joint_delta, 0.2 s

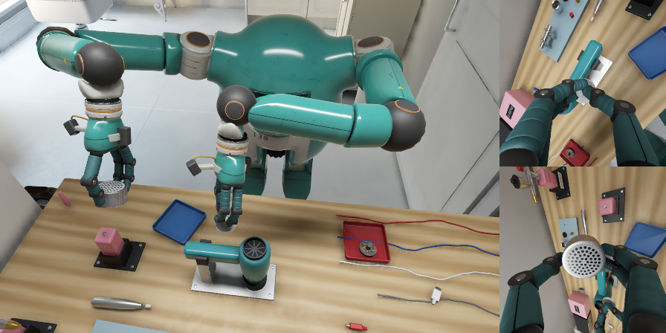R joints 97 87 -58 113 90 -90 -123, 489 -311 283, 44 -6 -90, -89 11 -44, 49, tips 0 -33 145, 12 33 146, -12 33 146. L joints 108 26 -66 94 -106 91 -65, 476 -99 206, 41 -11 -91, -84 -44 -32, 0, tips 0 7 145, 12 -1 143, -12 -13 147. Torso joints 470. Base. Camera 844 4 770, -67 -8 -74, -10 99 -2

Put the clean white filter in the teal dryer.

R500500500500500499500485t500533488i500473492m500473492 L493546496507495507499500t500491496i500502499m500515494 B500500500
